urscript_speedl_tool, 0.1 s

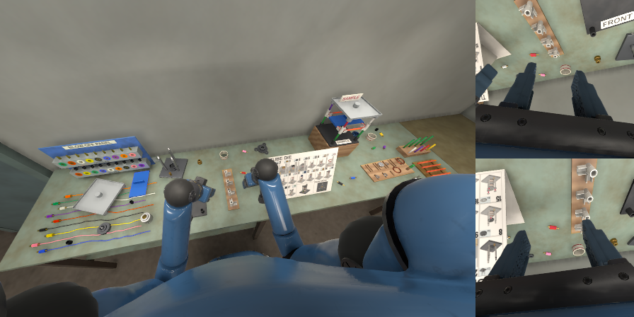R 70 659 341, -11 96 27, -96 -3 -27, 73. L -129 592 278, 12 88 45, -93 -6 37, 50. Base. Camera 902, 0 81 59, 100 0 0

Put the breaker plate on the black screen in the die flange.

speedl(in_tool([0.000, 0.000, 0.000, 0.00, 0.00, 0.00]), a=5) # right
rq_move(58) # right
speedl(in_tool([0.000, 0.000, 0.000, 0.00, 0.00, 0.00]), a=5) # left
rq_move(119) # left
set_base([-0.129, -0.176, -0.01])
